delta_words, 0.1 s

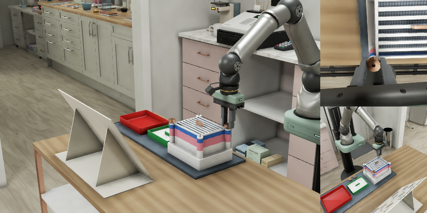R 234 619 1572, 0 100 0, -61 0 80, 24. Base. Camera 771, -1 33 94, 100 2 0

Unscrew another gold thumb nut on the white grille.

R ccw 29 close 24
